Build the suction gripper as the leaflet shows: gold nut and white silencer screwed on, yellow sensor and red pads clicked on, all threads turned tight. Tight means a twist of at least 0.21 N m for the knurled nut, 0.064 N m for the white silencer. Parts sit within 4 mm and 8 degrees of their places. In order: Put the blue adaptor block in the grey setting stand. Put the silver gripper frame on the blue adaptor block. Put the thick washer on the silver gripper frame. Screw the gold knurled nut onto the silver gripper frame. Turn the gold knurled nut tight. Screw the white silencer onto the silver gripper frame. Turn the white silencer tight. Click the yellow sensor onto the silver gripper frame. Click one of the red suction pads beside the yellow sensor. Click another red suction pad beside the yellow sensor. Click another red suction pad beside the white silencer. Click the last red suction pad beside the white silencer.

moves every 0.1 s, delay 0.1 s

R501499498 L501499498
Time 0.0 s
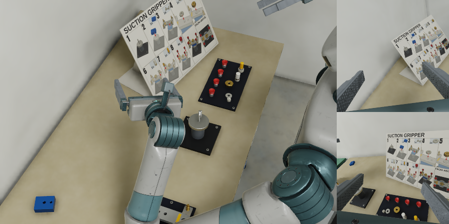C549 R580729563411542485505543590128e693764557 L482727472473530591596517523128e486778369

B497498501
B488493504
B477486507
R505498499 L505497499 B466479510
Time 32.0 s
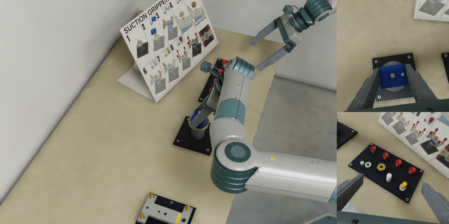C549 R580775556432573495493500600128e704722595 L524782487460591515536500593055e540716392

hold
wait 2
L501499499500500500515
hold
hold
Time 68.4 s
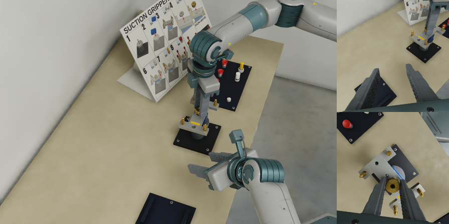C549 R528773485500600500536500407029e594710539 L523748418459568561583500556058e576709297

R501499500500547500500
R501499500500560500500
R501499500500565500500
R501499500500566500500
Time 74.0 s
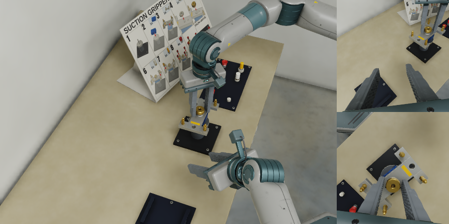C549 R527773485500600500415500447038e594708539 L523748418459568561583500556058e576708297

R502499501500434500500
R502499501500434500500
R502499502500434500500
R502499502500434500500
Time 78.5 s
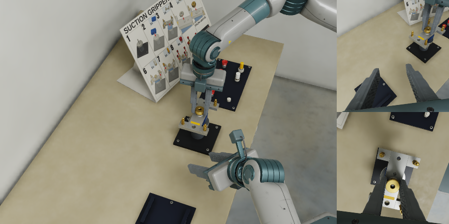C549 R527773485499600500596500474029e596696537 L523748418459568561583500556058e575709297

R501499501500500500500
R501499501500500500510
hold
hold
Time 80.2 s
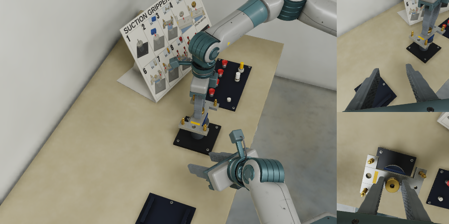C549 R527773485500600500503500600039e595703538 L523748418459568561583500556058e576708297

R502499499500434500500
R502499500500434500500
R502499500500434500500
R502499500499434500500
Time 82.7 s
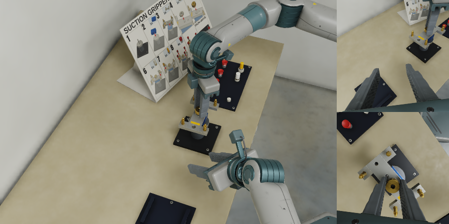C549 R528773485500600500538500407029e594710539 L523748418459568561583500556058e575709297

R501499500500537501500
R501499500500555500500e499495497
R501499500500564500500
R501499500500566500500
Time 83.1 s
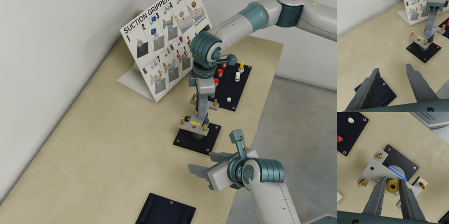C549 R528773485500600500493500400029e594709539 L523748418459568561583500556058e575708297

R501499501500566500500
R500499501500566500500
R500499501500567500500
R500499501500567500500
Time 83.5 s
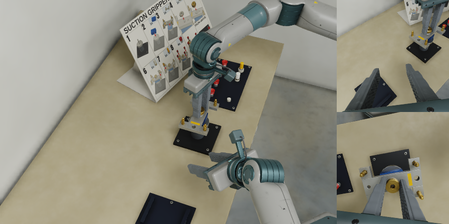C549 R527773484500600499422500437029e594708539 L523748418459568561583500556058e575708297

R500499502501567500500
R500499502501566500500
R501499502501566500500
R501499502500567500500
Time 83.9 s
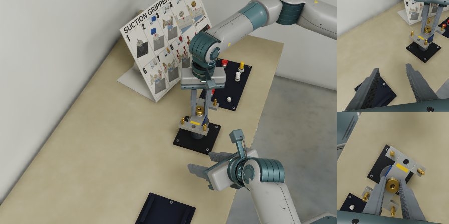C549 R527774484500600499401500515029e594707538 L523748418459568561583500556058e575708297

R501499503500567500500e499494497
R501499503500567500500
R502499503500566500500
R502499503500566499500
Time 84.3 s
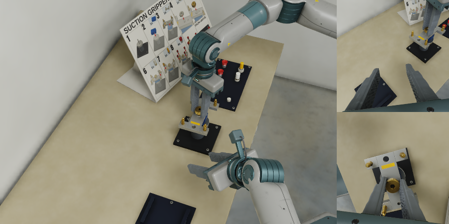C549 R527774484499600499444500583029e595704538 L523748418459568561583500556058e575708297

R502499503500566499500
R502499503500567499500
R503499502500567500500
R503499502500567500500
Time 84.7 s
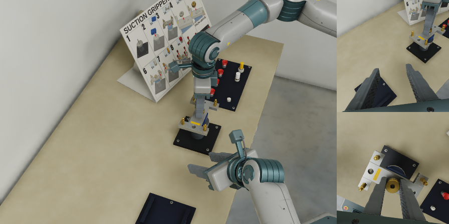C549 R526774485499600499523501597029e595703538 L523748418459568561583500556058e575708297

R503499502500566499500e500491496
R503499502500566499500
R503499501500566499500
R503499501500567500500
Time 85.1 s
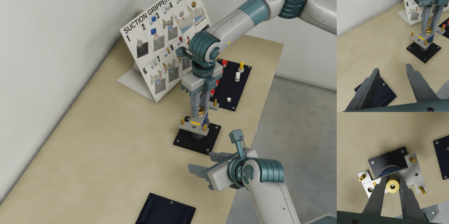C549 R527774485499600499587501549029e596699538 L523748418459568561583500556058e575709297

R503499501500566500500
R503499501500552499500
R502499501500530499500
hold
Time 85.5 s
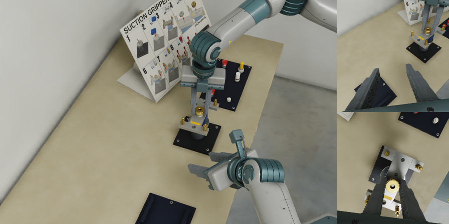C549 R527774485499600499598501478029e596697537 L523748418459568561583500556058e575709297

hold
hold
R501499501500500500510
hold
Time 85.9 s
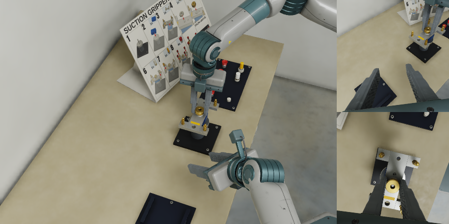C549 R527774485499600499596500473029e596697537 L523748418459568561583500556058e575709297

hold
R502499500500485500500
R502499500500463500500
R501499500500445500500
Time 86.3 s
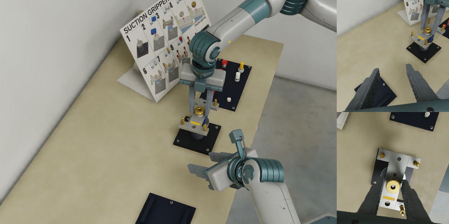C549 R527774486499600499599500483039e596697537 L523748418459568561583500556058e575709297

R501499501500437500500
R501500500500435500500
R501499500500434501500
R501499500500434501500
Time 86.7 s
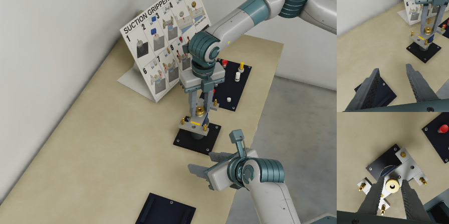C549 R527774486500600500582500557039e595701538 L523748418459568561583500556058e575709297

R501499499500434501500
R501499500500434500500
R501499500500434500500e497506497
R501499500500434500500
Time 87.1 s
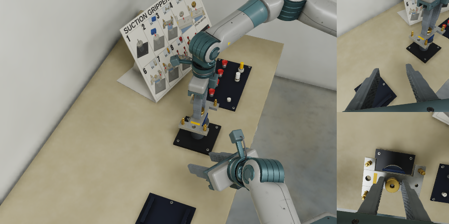C549 R527774485500600500514500599039e595703538 L523748418459568561583500556058e575708297

R502499499500434501500
R502499499500433500500
R502500500500434500500
R502499500500434500500
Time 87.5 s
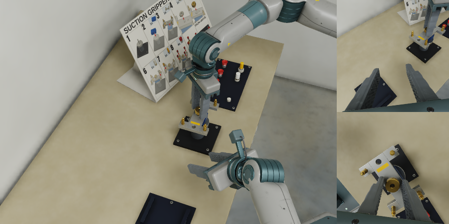C549 R527774485500600500436500577039e594705538 L523748418459568561583500556058e576708297

R502499500500434500500
R503499500500434500500
R503500500500434500500
R503499501499434500500
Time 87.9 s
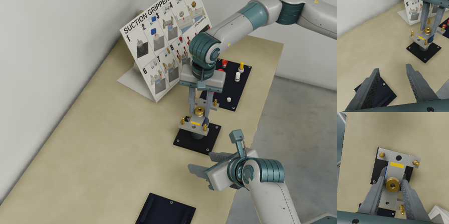C549 R527774485500600500400500506039e594707538 L523748418459568561583500556058e576708297

R502499501500434500500
R502499502500434500500
R502499501500434500500
R502499501500434500500e499501498
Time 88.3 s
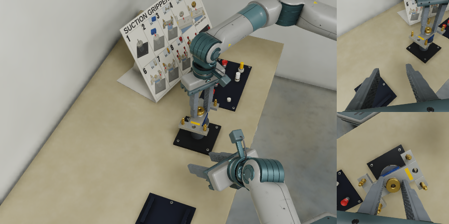C549 R527774485500600500428500431039e594709539 L523748418459568561583500556058e576708297

R502499502500434500500
R502499502500434500500
R502499502500434500500
R501499501500448500500
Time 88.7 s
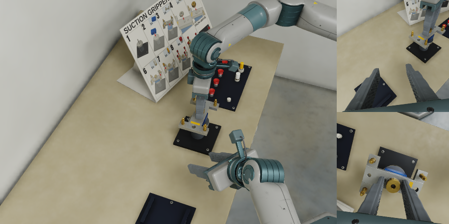C549 R528774485500600500502500400039e595710539 L523748418459568561583500556058e576709297

R501499501500470500500
hold
hold
hold
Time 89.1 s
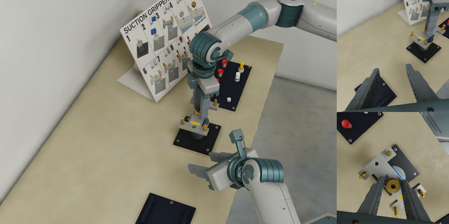C549 R527774485500600500538500408039e594710539 L523748418459568561583500556058e576709297

R502499500500501500462
hold
hold
R501499501
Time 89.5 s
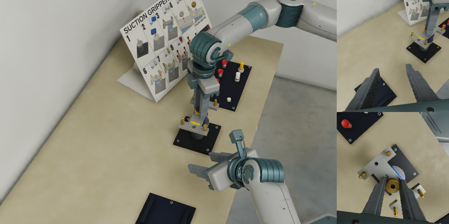C549 R528774485500600500537500407029e594710539 L523748418459568561583500556058e576709297

R501499501500505500500
R501499501500524500500
R501499500500545500500
R501499500500558500500
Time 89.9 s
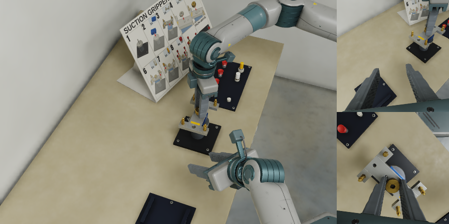C549 R528774485500600500513500401029e594710539 L523748418459568561583500556058e576709297

R501499500500563500500
R501499500500564500500
R501499501500565500500
R501499501500565500500
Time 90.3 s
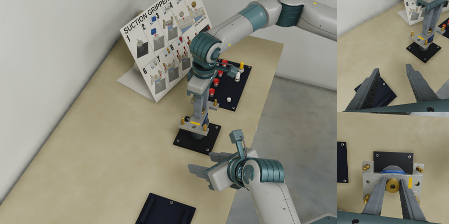C549 R527774484500600499439499421029e594709539 L523748418459568561583500556058e575709297

R501499501501564500500
R500499501501564500500e499494496
R500499502500564500500
R501499502500564500500
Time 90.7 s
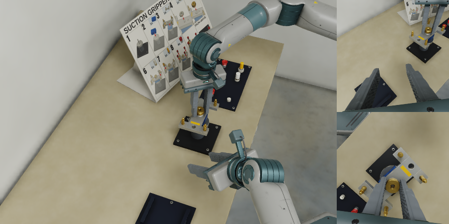C549 R527774484499600499401499489029e594707539 L523748418459568561583500556058e575708297

R501499502500564500500
R501499502500564499500
R501499502500565499500
R501499503500565499500
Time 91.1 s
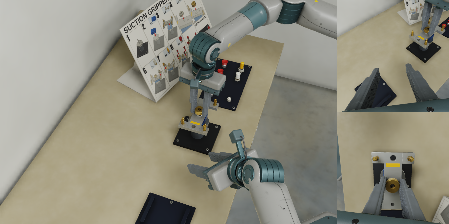C549 R527774484499600499423500564029e595706538 L523748418459568561583500556058e575708297

R502499503500564500500
R502499503500564500500e499494497
R502499503500564499500
R502499502500564499500
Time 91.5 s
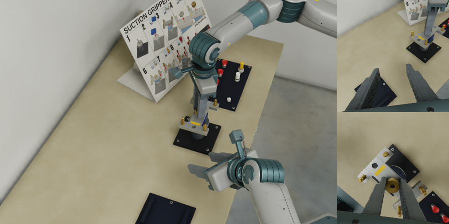C549 R526774485499600499492500600029e595704538 L523748418459568561583500556058e575708297

R502499502500564499500
R503499502500564500500
R503499502500564500500
R503499502500564500500
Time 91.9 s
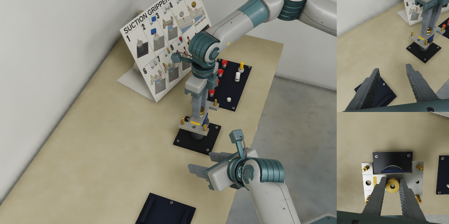C549 R527774485499600499566501575029e595702538 L523748418459568561583500556058e575708297

R503499502500562500500e499492496
R503499501500551500500
R502499501500540500500
R502499501500533499500
